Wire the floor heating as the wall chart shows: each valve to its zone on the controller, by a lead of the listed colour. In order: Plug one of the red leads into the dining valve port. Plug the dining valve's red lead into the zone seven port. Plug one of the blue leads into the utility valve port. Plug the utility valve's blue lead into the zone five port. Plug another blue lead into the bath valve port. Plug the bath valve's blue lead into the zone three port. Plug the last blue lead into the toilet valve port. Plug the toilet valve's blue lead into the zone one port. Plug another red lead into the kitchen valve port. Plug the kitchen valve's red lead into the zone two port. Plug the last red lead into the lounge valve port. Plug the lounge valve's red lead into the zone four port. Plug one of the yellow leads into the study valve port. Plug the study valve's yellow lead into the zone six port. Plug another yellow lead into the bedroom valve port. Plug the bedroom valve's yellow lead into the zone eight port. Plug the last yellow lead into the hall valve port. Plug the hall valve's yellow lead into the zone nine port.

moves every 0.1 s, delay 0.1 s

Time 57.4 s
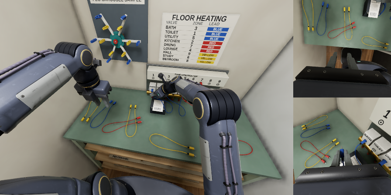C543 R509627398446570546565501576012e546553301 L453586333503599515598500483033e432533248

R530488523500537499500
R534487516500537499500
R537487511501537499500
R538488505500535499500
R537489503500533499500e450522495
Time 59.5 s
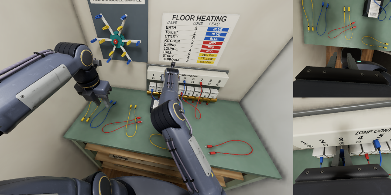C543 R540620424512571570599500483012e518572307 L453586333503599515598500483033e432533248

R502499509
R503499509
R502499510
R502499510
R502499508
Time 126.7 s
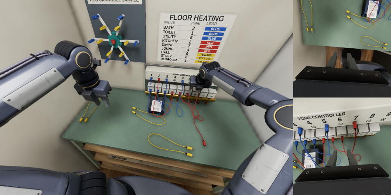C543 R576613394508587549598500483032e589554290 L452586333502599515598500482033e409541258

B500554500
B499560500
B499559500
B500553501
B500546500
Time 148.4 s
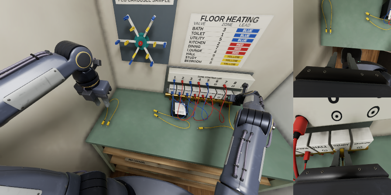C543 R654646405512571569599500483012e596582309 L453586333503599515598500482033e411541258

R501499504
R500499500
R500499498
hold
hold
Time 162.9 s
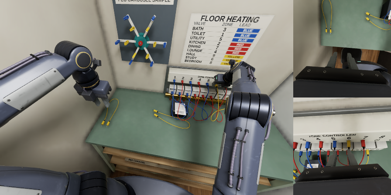C543 R615611403506580560600499491032e571558303 L452586333503599515598500482033e411541258

R435519486497482500500
R435521486497481500500
R436521486497482500500
R436521485497482500500e486493493
R436521485498482500500e486495496
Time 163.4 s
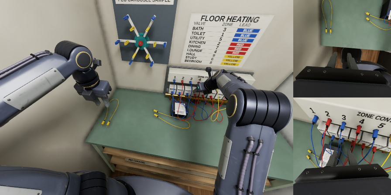C543 R581621396487583555597499523032e564547294 L453586333503599515598500482033e411541258

R435522484498481500500
R436521483498481499500
R439521483498482499500
R439523483497482499500
R441526484498483499500
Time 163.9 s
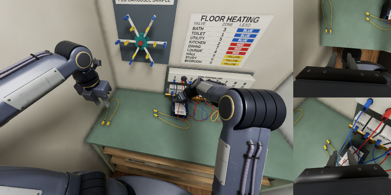C543 R547633387471585545584500555032e557545292 L453586333503599515598500482033e411541258

R447529487498484499500e485510512
R455534491499486499500e485514517
R466539497499489500500
R477543502499493500500
R488539505500496500500
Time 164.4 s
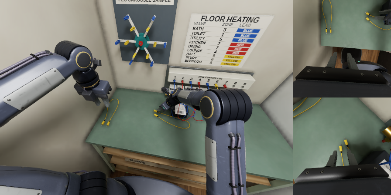C543 R523651383463587533567500574032e551551300 L453586333503599515598500482033e411541258

R492533504500497500500
R498517503
R500505500
hold
hold
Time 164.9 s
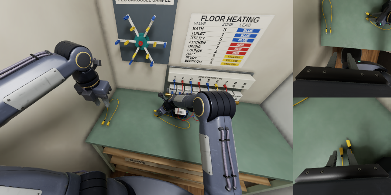C543 R520663385462587532565500576032e550560308 L453586333503599515598500482033e411541258

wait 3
R501499499
hold
hold
R497509500500498500500
R494519501501497500500
R495524500
R498520499500500501468
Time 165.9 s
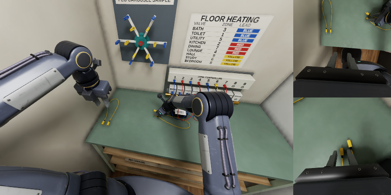C543 R518667385461587531563500578032e550563310 L453586333503599515598500482033e411541258

R499512499
R501503499500500500500
hold
hold
hold
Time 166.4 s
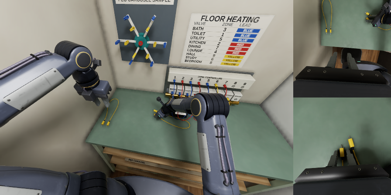C543 R518672385461587531563500578020e551566312 L453586333503599515598500482033e411541258

hold
hold
R500497499
R500485499e495492494
R501469498e493483487
R501454496501502500500e494473479
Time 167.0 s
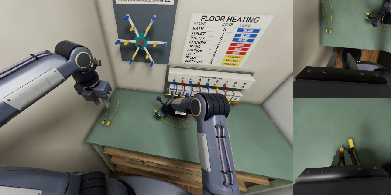C543 R518670385461587531563500578012e550565311 L453586333503599515598500482033e411541258

R500445492501504501500e495468472
R500440486502508502500e494463463
R500439480502512503500
R501440475503515503500
R502439473504517503500
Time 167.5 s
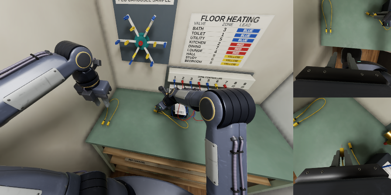C543 R518642380463585538571500570012e548547294 L453586333503599515598500482033e411541258

R502438475505518503500
R502437479505517503500
R502435485505516503500e488484449
R502432489505515503500e487490454
R501431494506513503500e488494462
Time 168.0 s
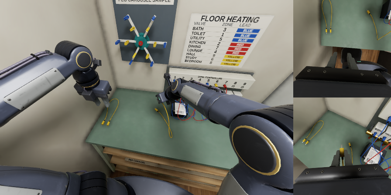C543 R519609368472579555589500545012e545532264 L453586333503599515598500482033e411541258

R502432499506512502500
R502431502507512502500
R502430504507512501500
R502430506507511501500
R502430507507510501500
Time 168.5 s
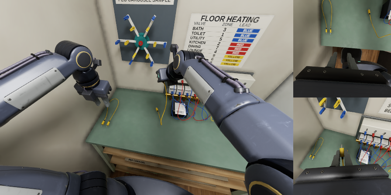C543 R520573368483571569597500524012e539530250 L453586333503599515598500482033e411541258

R502432507507509501500e482504506
R503430507508510501500e482506513
R505431505508510500500e486507519
R511432503507510500500e492507525
R523435499506510500500
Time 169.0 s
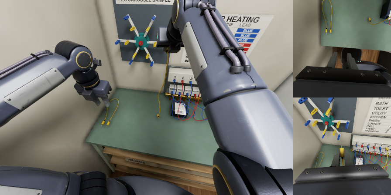C543 R521536372496561579600500505012e531533254 L453586333503599515598500483033e412541258

R535444495506510500500
R549457489505509500500
R558472484503507500500
R564482481501505500500
R561490481500505500500
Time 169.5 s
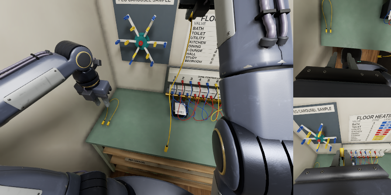C543 R541511368509554584599500489012e538533263 L453586333503599515598500482033e412541258

R551493484500504500500
R538495488500503499500
R519498493e504499498
R507499497500501500500
hold
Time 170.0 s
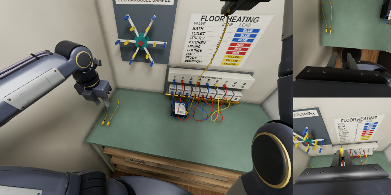C543 R563507362514554583599500483012e546531259 L453586333503599515598500482033e411541258

hold
hold
hold
R500499497
hold
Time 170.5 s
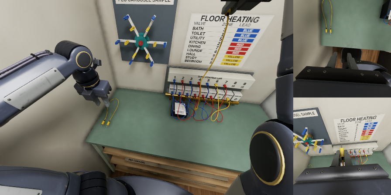C543 R563507362514554583599500483012e546531259 L453586333503599515598500482033e411541258

hold
hold
hold
B500499500
B500491500
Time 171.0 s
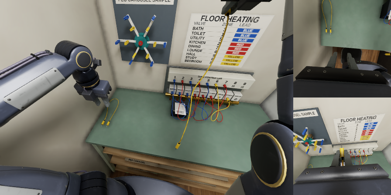C543 R563507362514554583599500483012e546531259 L453586333503599515598500482033e411541258

B500476500
B499460500
B499449500
B499444500
B499443500
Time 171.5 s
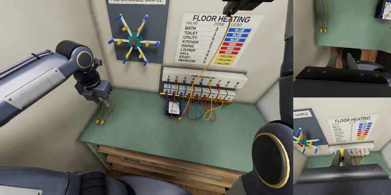C543 R565507362514554583598500483012e547531258 L453586333503599515598500482033e412541258

B499448499
B500457499
B500468500
B500485500
hold
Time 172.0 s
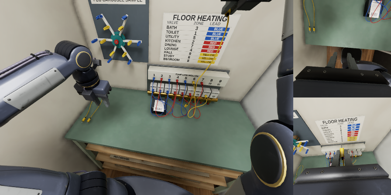C543 R563507362514554583599500483012e545531259 L452586333503599515598500483033e410541258

hold
hold
hold
hold
hold
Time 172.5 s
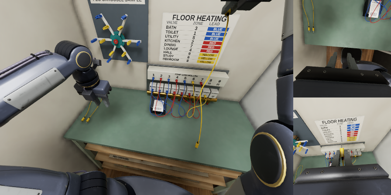C543 R563507362514554583599500483012e546531259 L453586333503599515598500482033e411541258

hold
hold
R499513501
R498529503
R502544503
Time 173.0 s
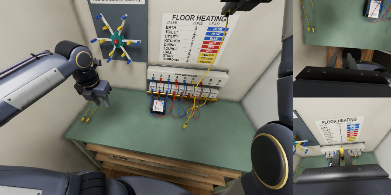C543 R563509362515554583598500483012e546531257 L453586333503599515598500482033e411541258

R510553502499500500500
R519558501497500501500e509498477
R526559499496500501500e512499484
R532557497496500501500
R536553496495500501500
